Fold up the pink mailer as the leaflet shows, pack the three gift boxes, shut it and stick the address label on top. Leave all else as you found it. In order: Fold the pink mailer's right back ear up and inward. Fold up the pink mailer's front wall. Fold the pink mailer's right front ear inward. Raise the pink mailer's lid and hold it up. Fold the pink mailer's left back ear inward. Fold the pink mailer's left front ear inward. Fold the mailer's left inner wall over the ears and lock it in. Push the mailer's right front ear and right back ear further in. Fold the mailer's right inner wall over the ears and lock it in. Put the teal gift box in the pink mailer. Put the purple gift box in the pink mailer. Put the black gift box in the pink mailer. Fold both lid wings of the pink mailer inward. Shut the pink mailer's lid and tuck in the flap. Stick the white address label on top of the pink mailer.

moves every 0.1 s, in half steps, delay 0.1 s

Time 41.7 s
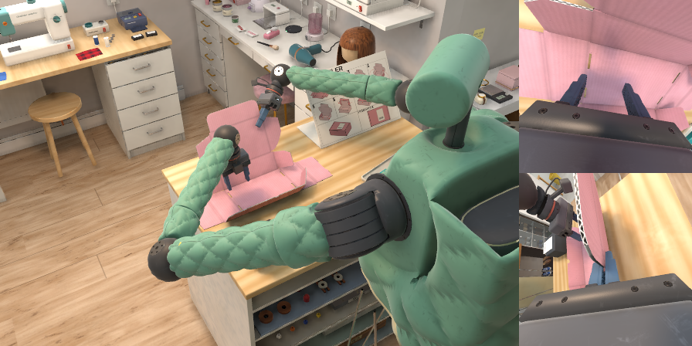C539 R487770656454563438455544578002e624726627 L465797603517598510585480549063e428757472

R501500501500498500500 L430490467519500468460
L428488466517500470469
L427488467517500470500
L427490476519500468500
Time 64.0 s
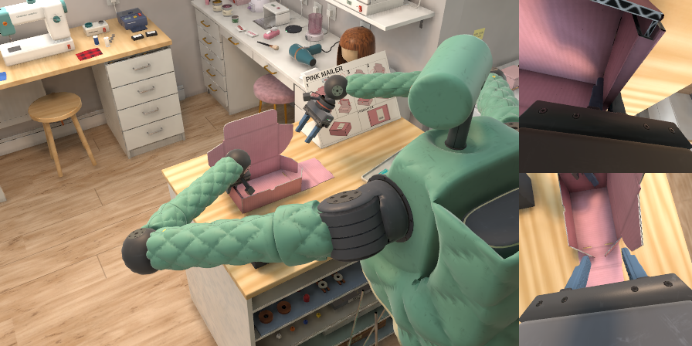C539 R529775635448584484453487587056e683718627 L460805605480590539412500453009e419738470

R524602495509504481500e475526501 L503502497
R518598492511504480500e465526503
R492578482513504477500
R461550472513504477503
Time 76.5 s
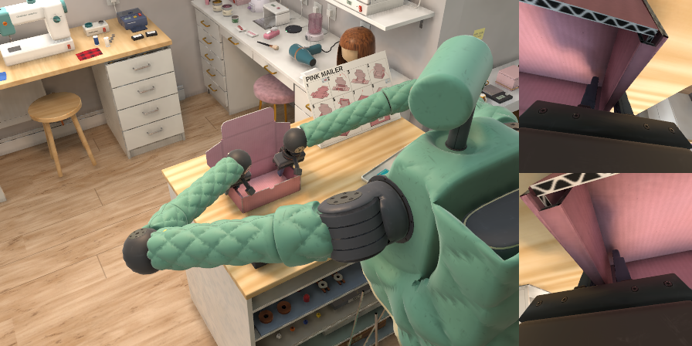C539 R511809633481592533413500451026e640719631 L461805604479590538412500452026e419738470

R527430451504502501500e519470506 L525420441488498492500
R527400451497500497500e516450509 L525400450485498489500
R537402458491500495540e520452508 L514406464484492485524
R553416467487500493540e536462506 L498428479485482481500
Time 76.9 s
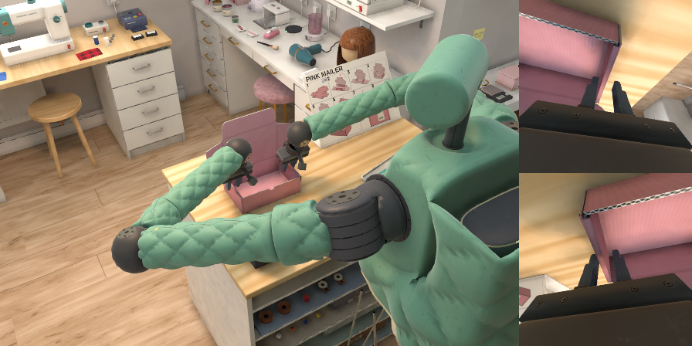C539 R517792623483594531413501451026e646710633 L465787593486595528414502449026e415729466

R573446481486498492540e557472504 L484454488488474478500
R596478488487494493540e578484499 L478466491491472475500
R610496491490494493528 L477470492491470475500
R613500490490494493500 L480468492492470476500
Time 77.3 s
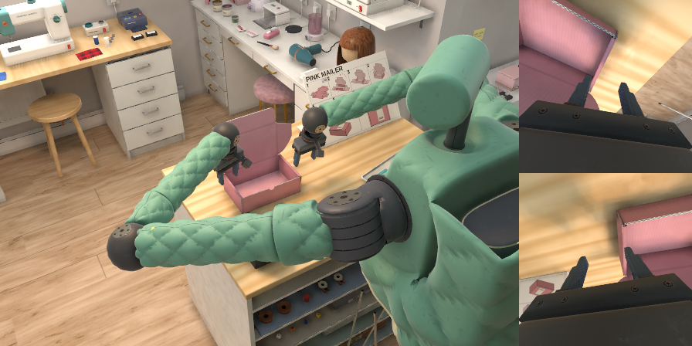C539 R536786620488597522414501448066e663705633 L460779591498598519427512432050e414727463

R614500489490494493500 L481468491494472478500
R613502490491494495500 L478470491494472478500
R613502490491492495500 L477470492492472476500
R614502492490492493500e594490473 L477468492493472475500
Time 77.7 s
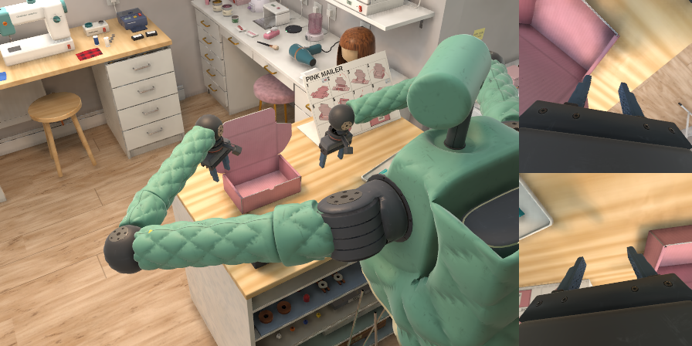C539 R560787618491598515417501444075e687704629 L455772590512598515447520418050e413725460

R614502492490494493500e592488469 L480468495493472475500
R613502490491494495500e592494463 L480470495492472476500
R613502490491494495500e591494459 L481470496494472478500
R612502492490494493500 L483470501494472478500
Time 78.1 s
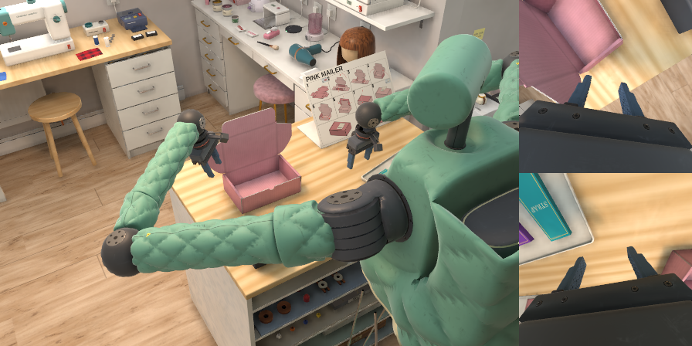C539 R585787616494599509420501440075e710701620 L450766589527595515470523407050e412725456

R610502491490494493500 L486470506494472478500e502498513
R613502490493494493500 L486472512492470476500
R600514492493494493500 L489472517492472476500
R583538493494494495500 L494474521492472476500
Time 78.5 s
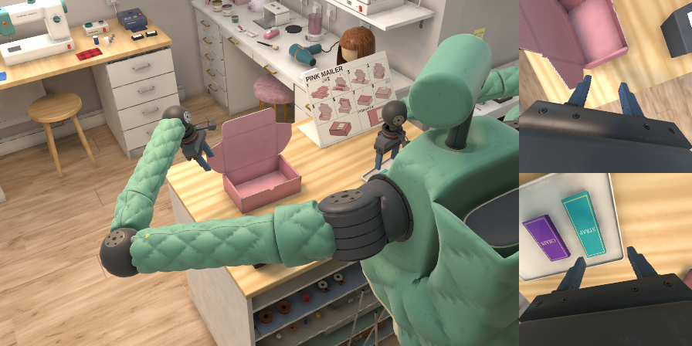C539 R608789615499600502423500436075e730699607 L447760591540590517495521402050e412724457

R554540495496496496500 L495474528494472478500
R524520498 L497476533495472476500
L500476535493472475500
L500476535494472478500
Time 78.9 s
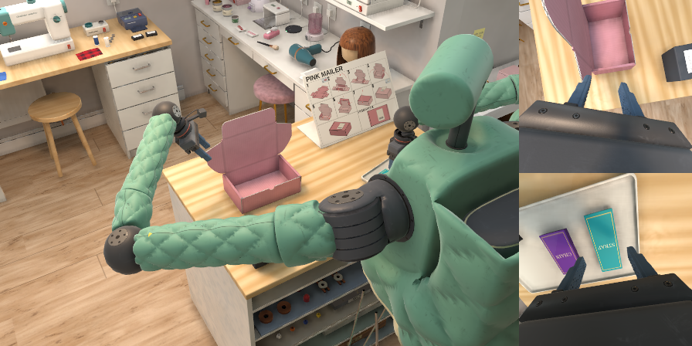C539 R615795615500600500424500435075e735700604 L447754599552583522519514403050e413726461

L501476537494472478500
L503474538495472476500
L510482539494472478500e508508532
L520498543494474480500
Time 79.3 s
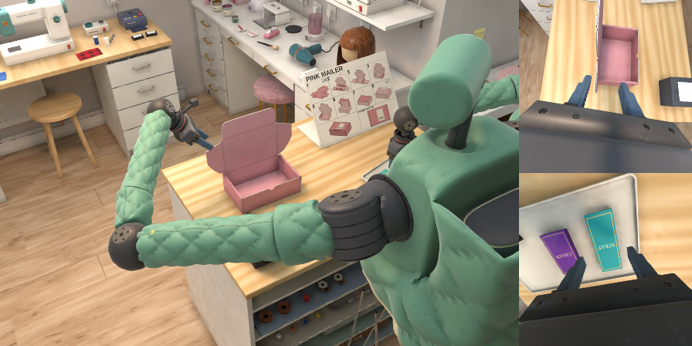C539 R615794614500600500424500435075e735700603 L448750608560574530541504409050e415727465

L518506533497482486500
L510504515
hold
L501496496
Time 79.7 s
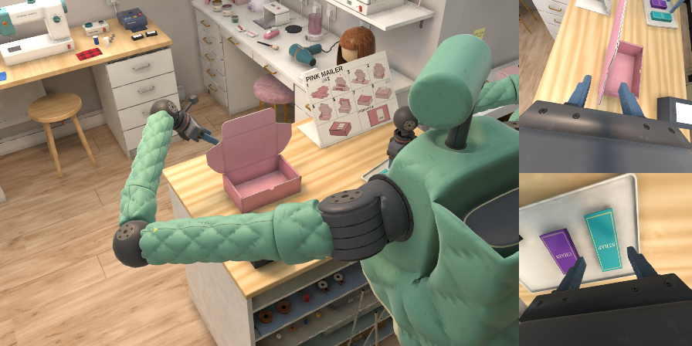C539 R615795615500600500424500435075e735701604 L450752613562571534548499412050e416729468

hold
hold
hold
L500498497
R501498499 L498498496
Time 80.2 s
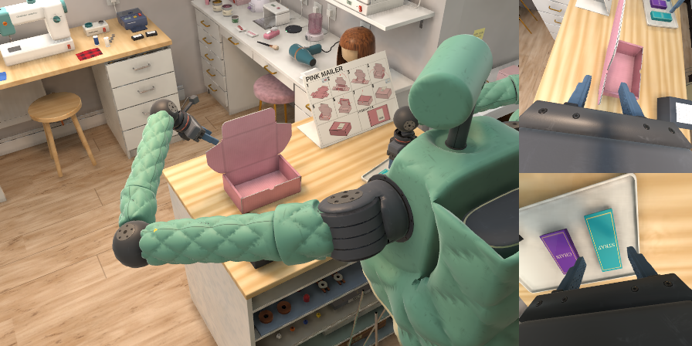C539 R615794614500600500424500435075e735701604 L450751612562571534548499412050e416729468

hold
hold
hold
R499524499500500500497 L516516507
R499550499500498500497 L532534513500502500500
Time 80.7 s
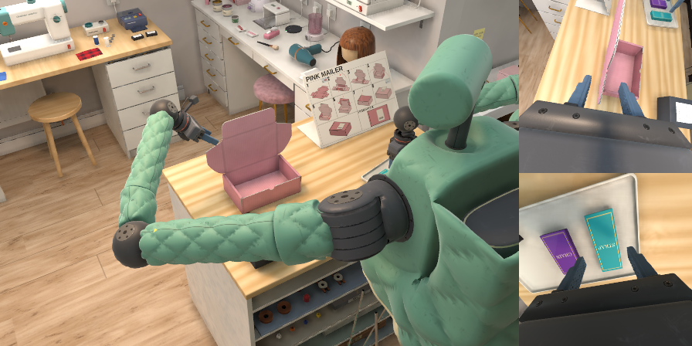C539 R615795615500600500424500435075e734701604 L450752612562571534548500412050e416730468

R500554500e478514518 L539542517
R500542500 L536538517500502500475
R500536497 L537538513
R500530497 L531532510
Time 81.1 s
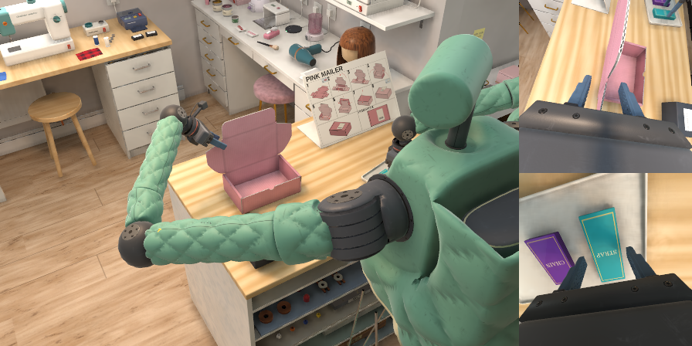C539 R615807615500600500425500434072e731704606 L458761617563571532547499412044e419735473

R501514499 L519516506
R501502499
R500498497 L500498497
R500498497500500500460 L500498497500500500475
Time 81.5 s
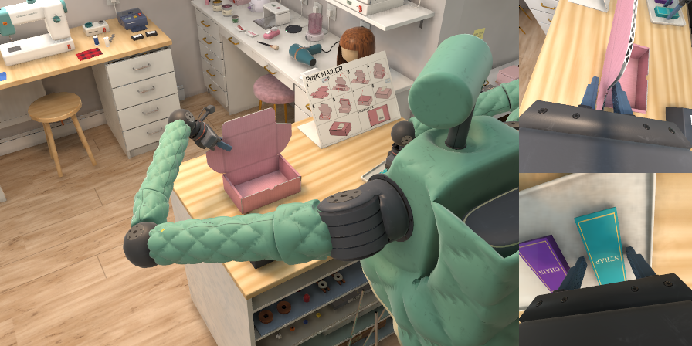C539 R615810615500600500425500434072e731705606 L462765618563571533547499412025e419737474

R500496497500500500460 L500498497
R500496497500500500460
R500498497500500500460
R500498497500500500490
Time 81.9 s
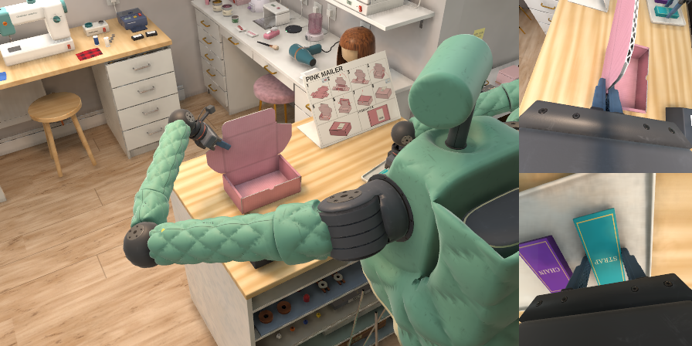C539 R615810615500600500425500434053e731705606 L462765618563571532547499412002e419737474

R500498497500500500490
R500498497500500500490
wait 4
R499460499
R496422499
R483408498500506500500
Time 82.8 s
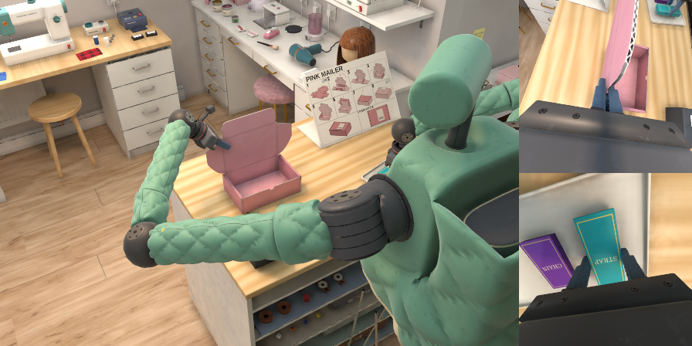C539 R615802615500600500425500434053e733703605 L462765618563571532547499412002e419737474

R466416496500514500500e475480521
R439436495500526500500e445488542
R416456496500534500500e420496557
R406468495501538499500e403500563
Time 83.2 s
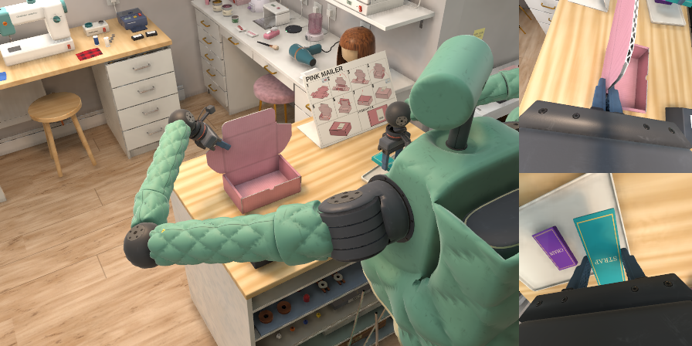C539 R603788614500600500414500449053e724700611 L462765618563571532547499412002e419737474

R405470493500538500500
R409472492500538500500
R411472493501538501500
R411474493501536501500
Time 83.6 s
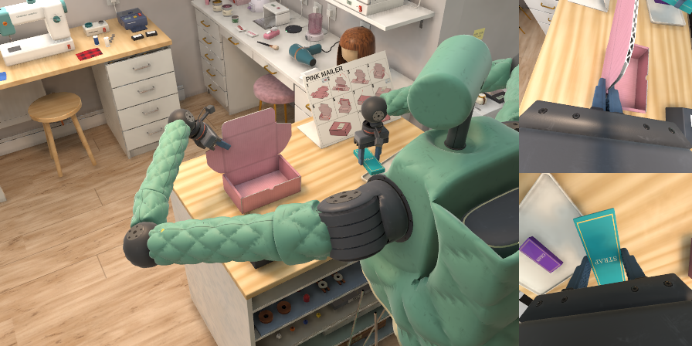C539 R582782613500600500403500476053e705700622 L462765618563571532547499412002e419737474

R409472495500536500500e402498540
R409474495500538500500e398498536 Le505500513
R409478495501538501500e402506529
R411484493501538501500e400510525
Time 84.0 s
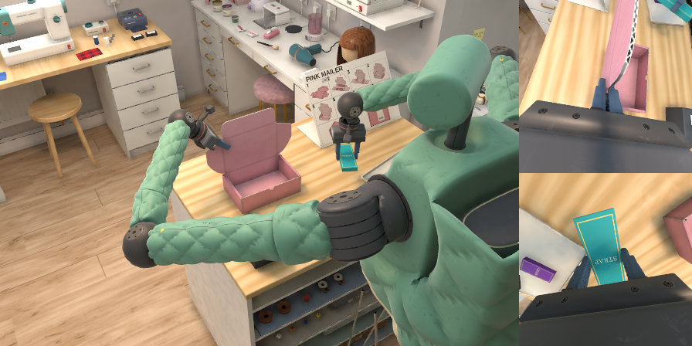C539 R562777612500600500400500505053e685700629 L461765618563571532547499412002e419736474

R412490495500538500500e400512522
R411494496499538501500e402512518
R409496495500538503500e400510513
R409500495501538501500
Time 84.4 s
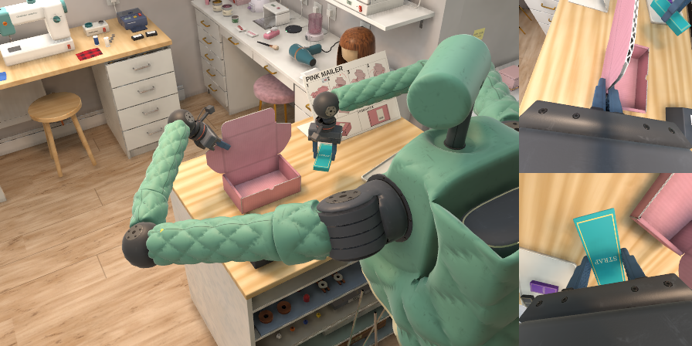C539 R541777612500600500406500534053e664701633 L461765618563571533547499412002e419736474

R412506495501536501500
R411510493500538500500 L503498497501500501500
R412510495500538500500
R411510496501538501500
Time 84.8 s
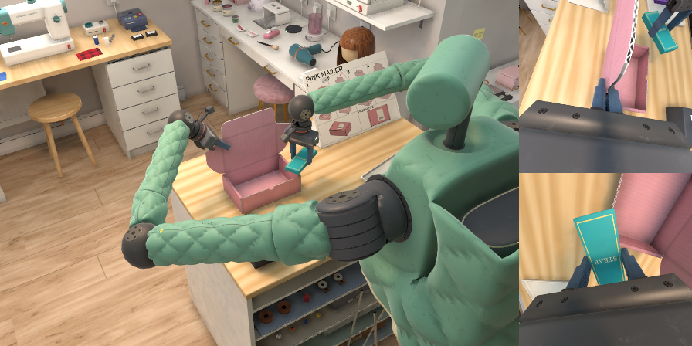C539 R521779610501600500419501559053e644705634 L461765618563570533547500412002e419736473

R411510496501538501500e405516491 L503498500
R414508496501536501500
R412510495501538501500
R416520496501536501500
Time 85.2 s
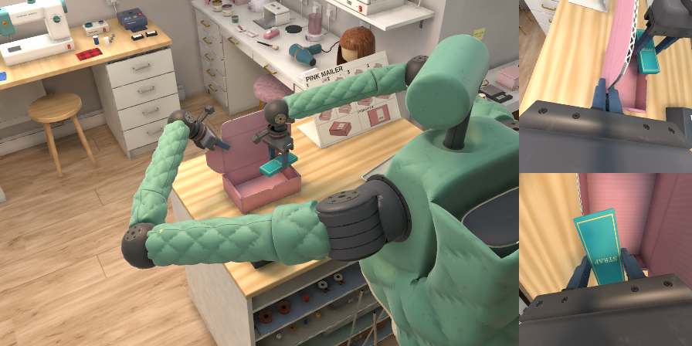C539 R501782610501600500440501580053e624708631 L461765618563570533547500412002e419736473

R426534497500532503500
R456556497500520503500e443540479
R487576499e468544484
R503582500
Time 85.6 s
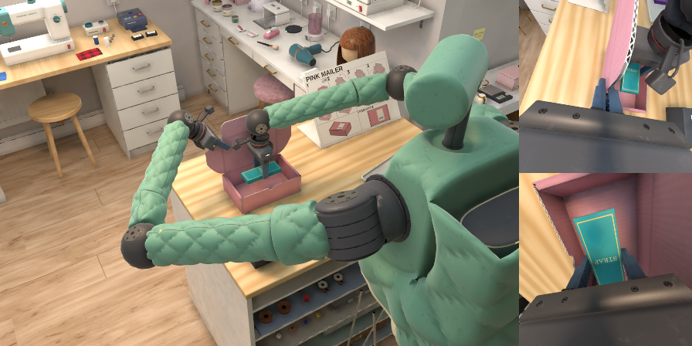C539 R490794609500600500453500588053e613715627 L461765618563570533547500412002e419736473

R506580500
R504564498500500500500
R501544499500500500518
R503520497500500500500
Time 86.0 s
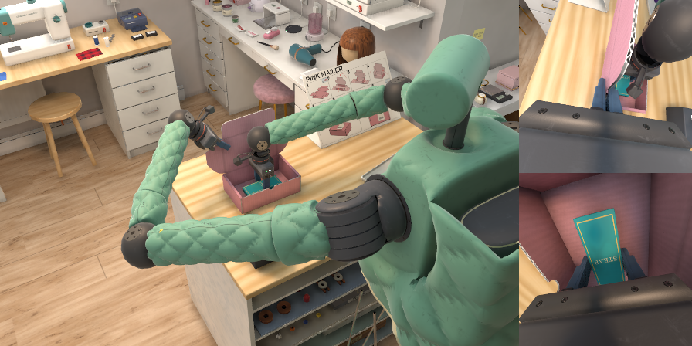C539 R490809609500600500453500588053e612723625 L461765618563571533547500412002e419736473

hold
R503496500
R503490500
R501452499e487478502
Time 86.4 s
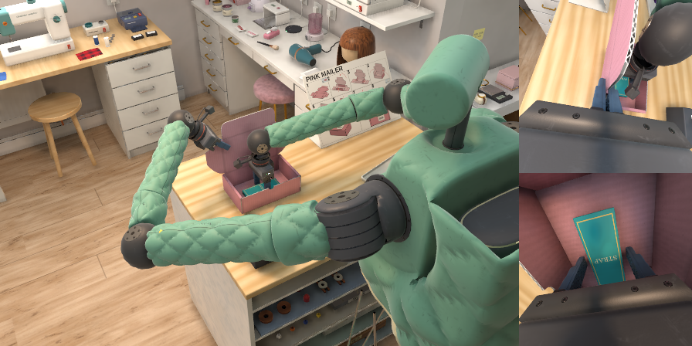C539 R490809609500600500453500588071e613724625 L461765618563571533547500412002e419736473

R503410500500500500507e495456509
R511394500500496500500e506452511
R528404502500492500500e516458512
R558426508500480500500
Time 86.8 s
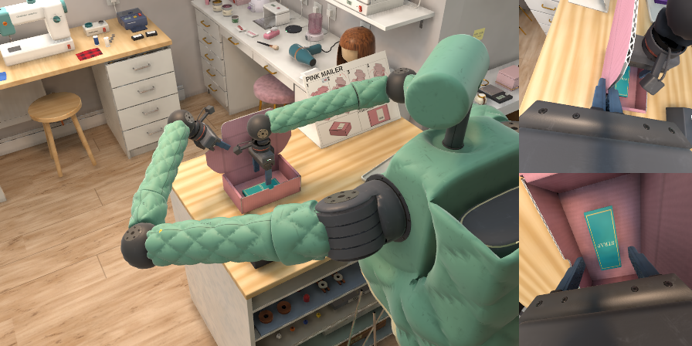C539 R493789610500600500450500587078e616712629 L461765618563570533547500412002e419736473

R590456513500470500500
R602476516500466500500
R605482516499464499500e584486513
R607484515499462499500e589486510
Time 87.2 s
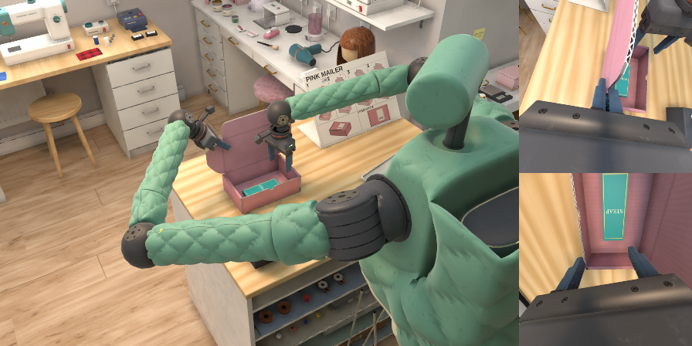C539 R513782613500600500430500572078e637707633 L461765618562571533547500412002e419736473

R605482513500462500500e591488505
R605482513500464500500e592490501
R607480515499464499500e598486498
R609482515499464499500e595490493
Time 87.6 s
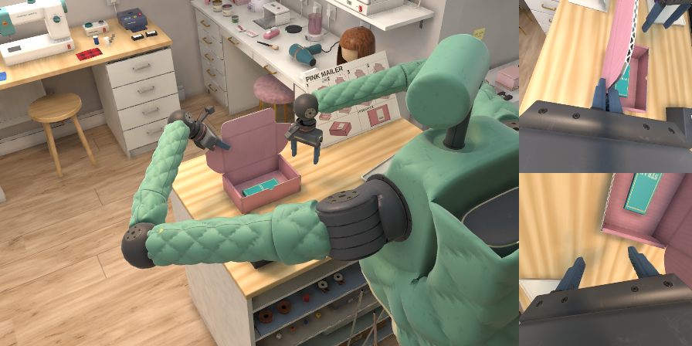C539 R536779616500600500413500549078e660703633 L461765618563571533547500412002e419736473

R607484515499464499500e594486490
R604488515500464500500
R604492515500462500500
R607496515501462499500
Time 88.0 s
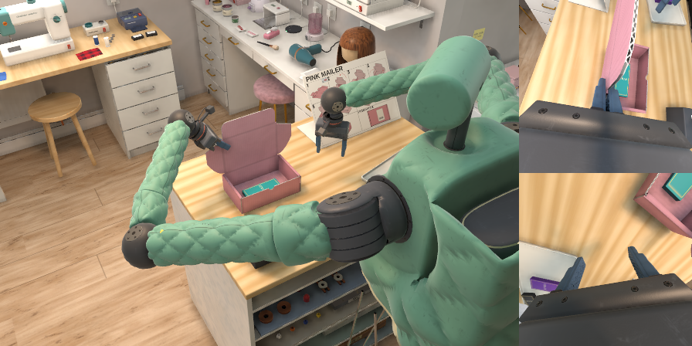C539 R559776620499600500403499523078e684699630 L461765618562571533547500412002e419737473

R605502513500464497500
R605508513499464499500e591498467
R607514515500464500500e589492463
R605516513500464500500
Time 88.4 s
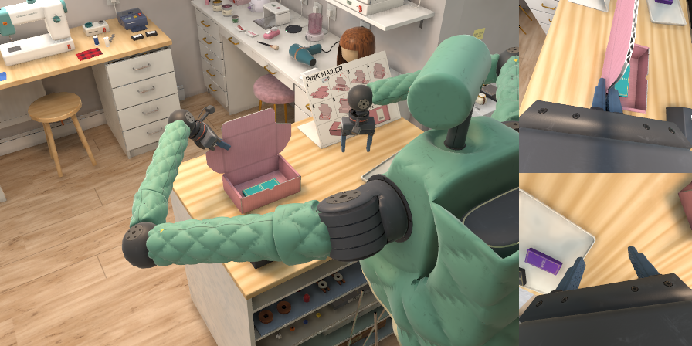C539 R582778623500600500400500495078e706698622 L461765618562571533547500412002e419736473

R605516513500464500500
R602516513500464500500
R604518515500464497500
R602518513500464497500
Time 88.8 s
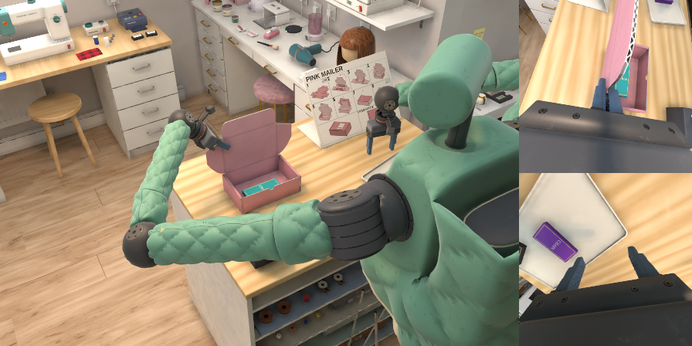C539 R605783627500600500405500468078e727698610 L462765618562571533547500412002e419736473

R602516513500464500500
R602516513500464500500
R601520512500464500500e558494447
R581536510500472500500
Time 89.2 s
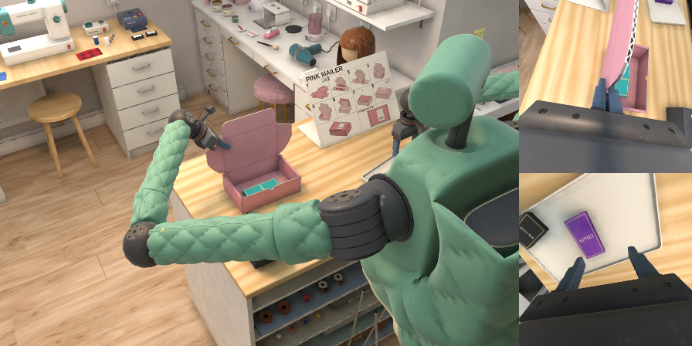C539 R627787630500600500418500443078e744697596 L462765618562571533547500412002e419736473

R563550509500478500500
R530534503500488500500
R510510498501496499500
R500498497
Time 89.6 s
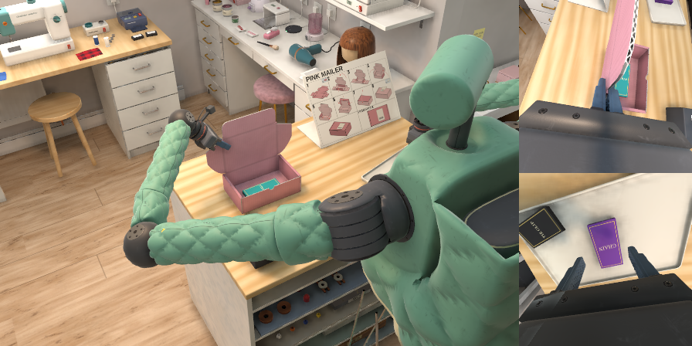C539 R636795632500600500424500435078e749698591 L462765618562571533547500412002e419736474

hold
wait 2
R499496499
R497494497
hold
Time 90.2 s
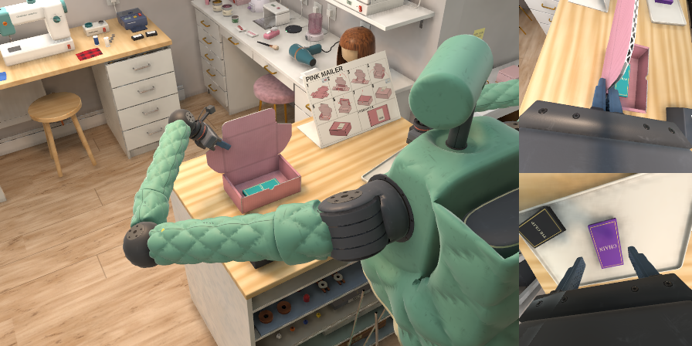C539 R636795632500600500424500435078e749698591 L462765618562571533547500412002e419736474

hold
hold
R494524497500500500497
R491548497500498500500
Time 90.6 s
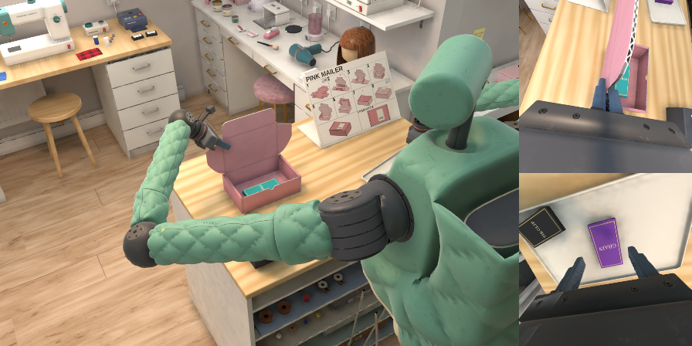C539 R635796631500600500424500435078e748699592 L462765618562571533547500412002e419736474

R493554499
R496542499
R498536496
R500528497
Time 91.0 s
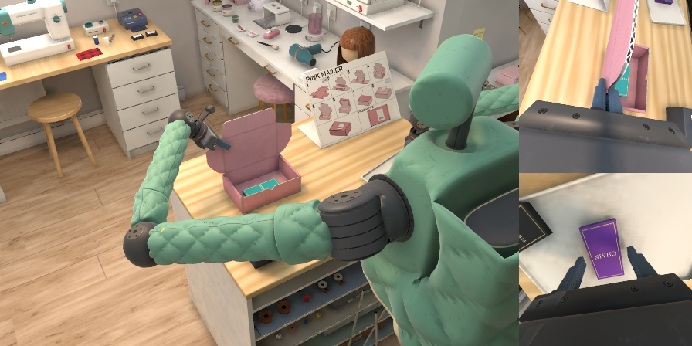C539 R634807631500600500425500434075e745702595 L462765618562571533547500412002e419736474

R500516497
hold
hold
R499496499500500500460
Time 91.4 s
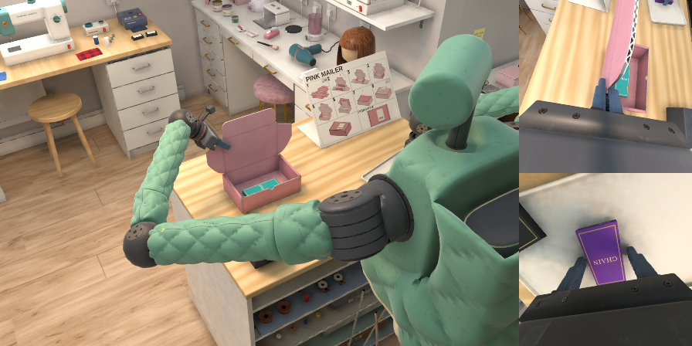C539 R634810631500600500425500434075e744703595 L462765618562571533547500412002e419736474

R499496499500500500460
R500496497500500500460
R500496497501500501460
R500496497501500501490
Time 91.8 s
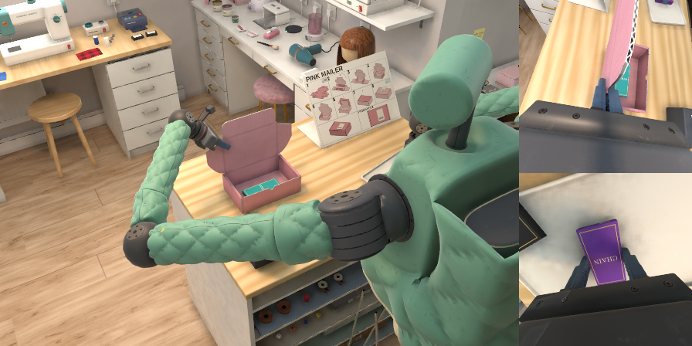C539 R634810631500600500425500434056e744703595 L462765618562571533547500412002e419736474

R500496497500500500490
R500498497500500500490
R499496499
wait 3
R500460497e496488504
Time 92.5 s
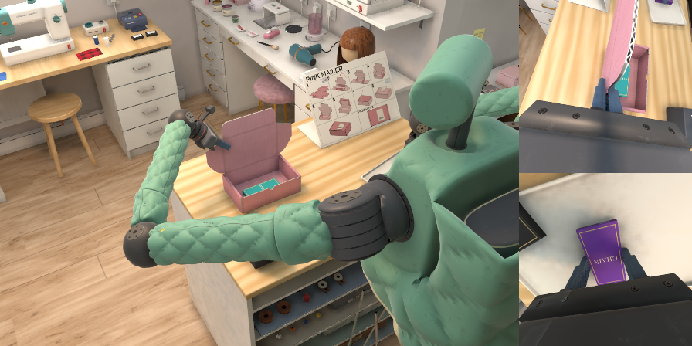C539 R634810632500600500425500434056e744703595 L462765618562571533547500412002e419736474

R497422497e500478500
R483408495501504499500
R466420490499512499500
R435438488499522499500
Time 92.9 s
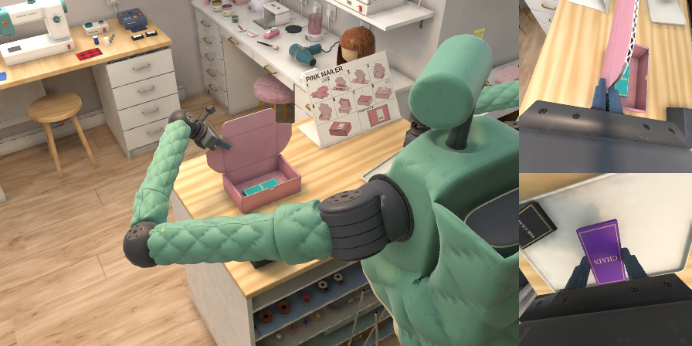C539 R632795631500600500423500436056e745698594 L462765618562571533547500412002e419736473

R409456486500532500500
R398468484500536500500
R397472481500536500500e409504571
R395472481500538500500e403498571
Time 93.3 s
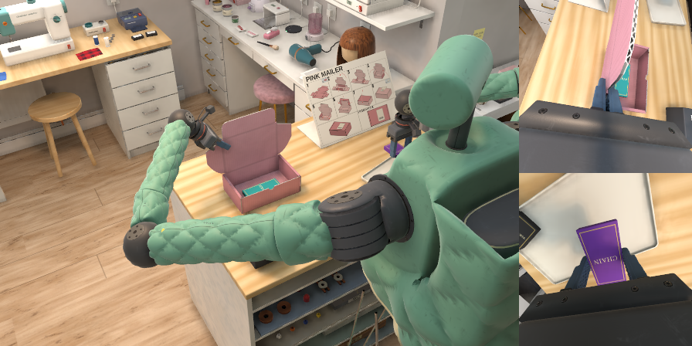C539 R612786628500600500410500456056e730699607 L461765618563571533547499412002e419736474

R395472481500538500500
R395472481500536500500
R397474481501536501500
R396474482501538501500e391504552
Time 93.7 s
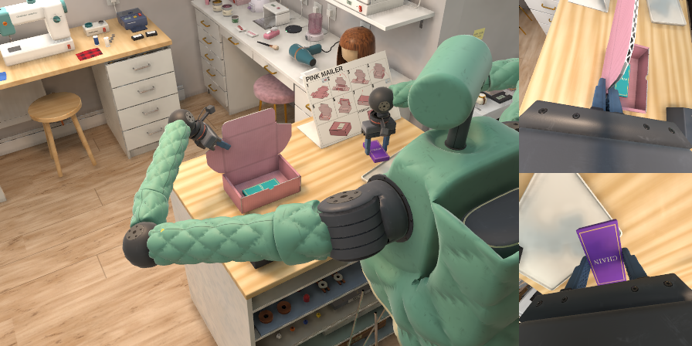C539 R589781625500600500401500483056e710699620 L462765618562571533547500412002e419736474

R395476481500538500500e388502549
R396478482500536500500e388502543
R397484481501536501500e389508536
R398490484501538501500e386512531
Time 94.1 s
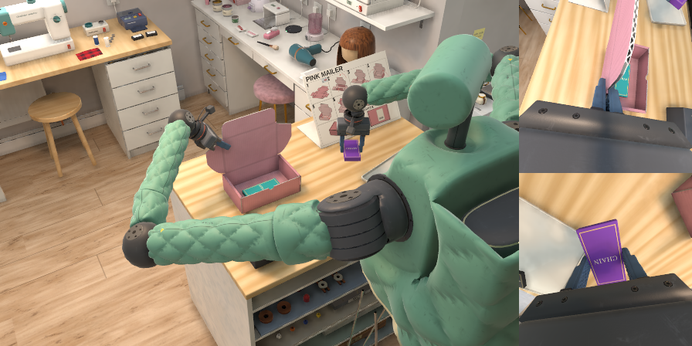C539 R566777621500600500401500512056e687699629 L461765618563571533547500412002e419737473

R398496484500538500500e388512526
R396504482499538501500e385520521
R399506482501536501500e390520515
R399508482501536501500e387524510
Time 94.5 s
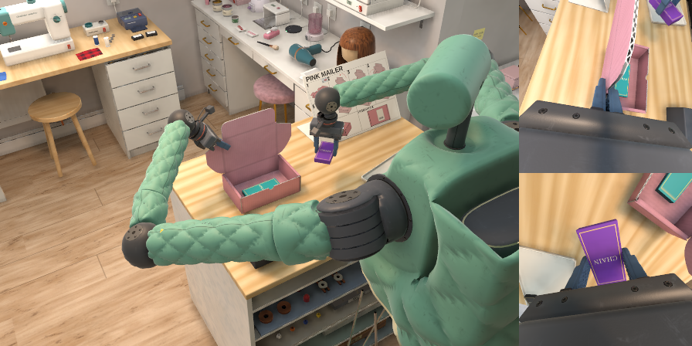C539 R543777618500600500408501540056e663701633 L461765618563571533547500412002e419736473

R400508484501536501500e387524504
R400508484501538501500e391522499
R400508484500536503500e388524494
R400508484499536501500e392526490
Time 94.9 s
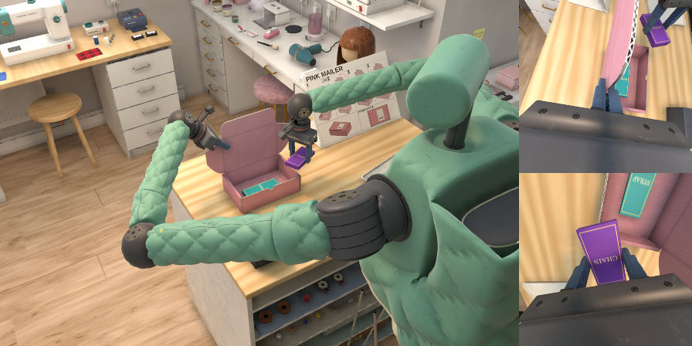C539 R520780614501600500423500564056e641705633 L461765618563570533547500412002e419736473

R400508484500538500500e386524484
R400510484501538501500e388522480
R406516483501534501500e399524477
R433540487501524501500
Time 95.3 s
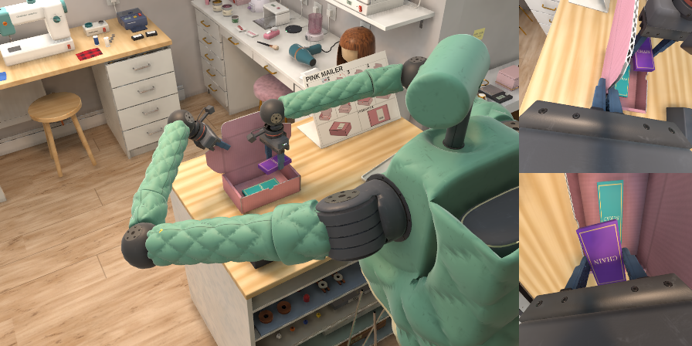C539 R497782611501600500445501583056e619708630 L461765618563571533547500412002e419736473

R464566494501514501500
R492578500
R503576500e485548486
R504558498e484536488
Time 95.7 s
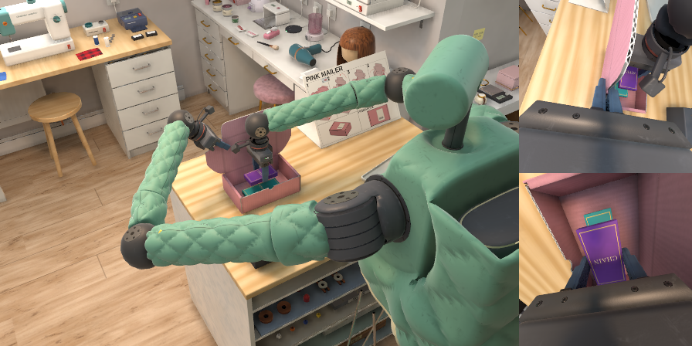C539 R490797610501600500453500588056e613718627 L461765618563571533547500412002e419736473

R503542497500500500518e485528489
R501520499
hold
hold
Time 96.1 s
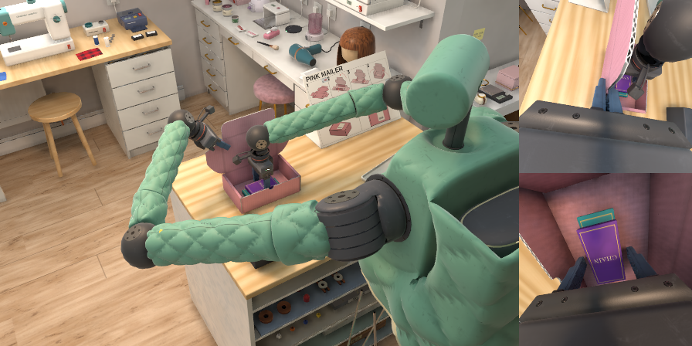C539 R490805609501600500452500588074e612720626 L461765618563571533547500412002e419736473

R503490500
R503450500
R508410500500500500496
R530406503500498500500
